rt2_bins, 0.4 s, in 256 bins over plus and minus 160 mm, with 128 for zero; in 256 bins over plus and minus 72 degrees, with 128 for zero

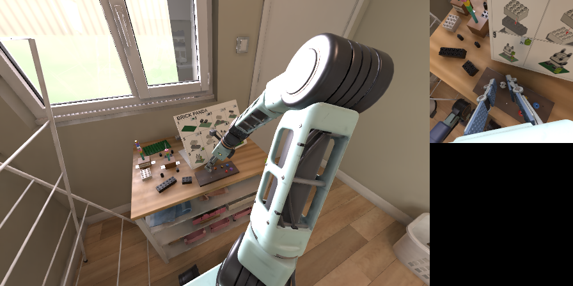R 481 -93 66, 35 32 -88, 67 -74 0, 28. Base. Camera -1 99 596, 72 -33 -60, -42 -91 0

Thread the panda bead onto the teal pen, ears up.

0 127 128 112 128 128 135 203 128 128 128
